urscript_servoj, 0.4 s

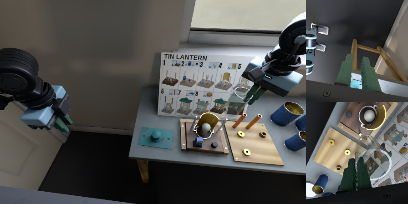R joints 122 50 -87 101 -88 95 -86, 520 -268 252, 1 0 -100, 68 73 1, 4. L joints 137 68 -112 130 92 -82 -26, 391 304 205, 0 1 -100, 100 7 0, 17. Torso joints 385. Base. Head 6 50. Camera 199 8 584, 64 7 -77, 11 -99 0
servoj([2.1229, 0.8750, -1.5132, 1.7692, -1.5279, 1.6564, -1.4955]) # right
rq_move(247) # right
servoj([2.3993, 1.1943, -1.9548, 2.2680, 1.6079, -1.4398, -0.4488]) # left
rq_move(216) # left
set_torso([0.385])
set_base([0.000, 0.000, 0.0000])
set_head([0.1071, 0.8711])

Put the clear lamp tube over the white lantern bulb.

servoj([2.1298, 0.7707, -1.5378, 1.8439, -1.5189, 1.6250, -1.3175]) # right
rq_move(254) # right
servoj([2.4054, 1.1960, -1.9504, 2.2699, 1.6130, -1.4449, -0.4487]) # left
set_torso([0.383])
